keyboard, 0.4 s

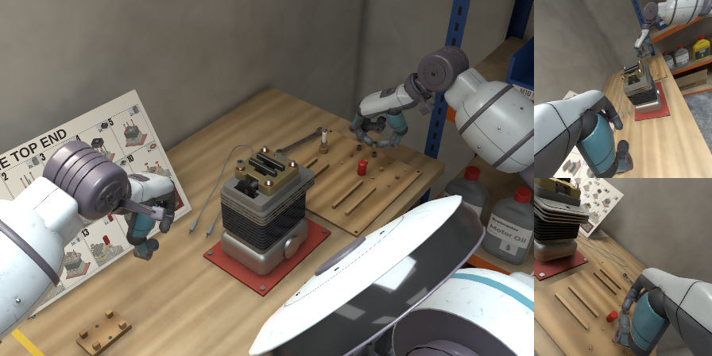R 240 864 1137, 0 100 1, -89 0 45, 2, tips 24 41 133, 27 72 135, 9 55 81. L -194 739 717, -1 100 0, -27 0 -96, 12, tips 24 -35 134, 26 -81 136, 9 -54 93. Base. Camera 1786, -1 65 76, 100 1 0

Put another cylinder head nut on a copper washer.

R> a56 r46 s60 q4 x2
